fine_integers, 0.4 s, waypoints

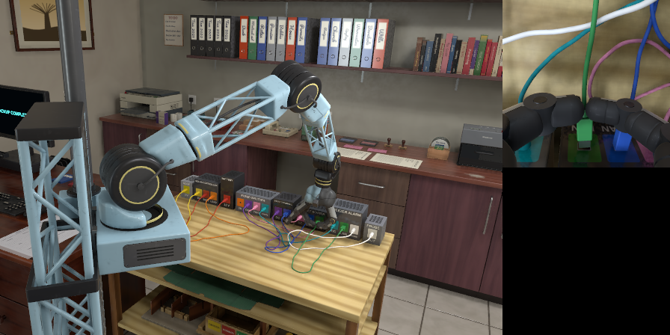R 766 335 847, -4 6 -100, -72 69 7, 0, tips 0 -14 158, 30 107 170, 0 9 160, -30 107 170. Base. Camera -5 -985 1565, 33 89 -31, 94 -34 4
76565,33515,84679,12171,-28818,-1172,23,0,-1409,15765,3034,10739,17025,0,944,16038,-3035,10712,16975,0,0,0

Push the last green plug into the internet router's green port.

76744,33700,84480,12182,-28829,-1174,46,0,-1147,15661,3034,10678,16975,0,538,15828,-3034,10722,16966,24,0,-6
